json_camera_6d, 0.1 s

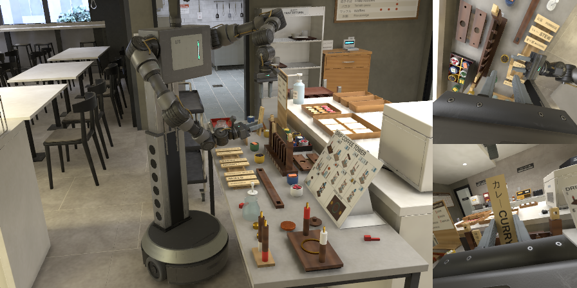R 219 -101 2049, 93 -31 18, 29 33 -90, 35. L 248 -245 2000, 4 94 35, -95 14 -27, 34. Base. Camera 855, -3 -94 -35
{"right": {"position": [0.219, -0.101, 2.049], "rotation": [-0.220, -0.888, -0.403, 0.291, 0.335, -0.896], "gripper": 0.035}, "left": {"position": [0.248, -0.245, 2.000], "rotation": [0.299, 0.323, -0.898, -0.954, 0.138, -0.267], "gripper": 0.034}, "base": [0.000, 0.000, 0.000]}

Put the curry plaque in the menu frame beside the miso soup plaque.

{"right": {"position": [0.233, -0.120, 2.040], "rotation": [-0.338, -0.845, -0.414, 0.300, 0.320, -0.899], "gripper": 0.025}, "left": {"position": [0.248, -0.245, 2.000], "rotation": [0.298, 0.323, -0.898, -0.954, 0.138, -0.267], "gripper": 0.034}, "base": [0.000, 0.000, 0.000]}
